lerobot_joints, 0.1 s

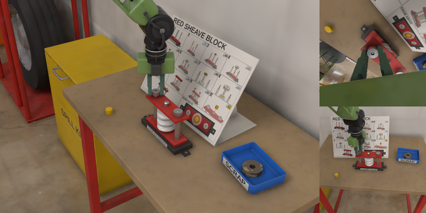R joints 0 43 96 0 40 -72, 903 -6 125, 0 0 -100, 95 -31 0, 26. Torso joints 687. Base. Camera 521 -1070 857, 29 77 -57, 94 -34 1
{"j1.pos": 0.4, "j2.pos": 43.4, "j3.pos": 96.0, "j4.pos": 0.2, "j5.pos": 40.4, "j6.pos": -72.5, "grip.pos": 25, "t1.pos": 687.0, "forward.pos": 0.0, "left.pos": 0.0, "turn_left.pos": 0.0}

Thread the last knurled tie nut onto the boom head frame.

{"j1.pos": 0.4, "j2.pos": 43.4, "j3.pos": 96.1, "j4.pos": 0.1, "j5.pos": 40.3, "j6.pos": -51.4, "grip.pos": 0, "t1.pos": 687.0, "forward.pos": -0.1, "left.pos": 0.1, "turn_left.pos": 0.0}
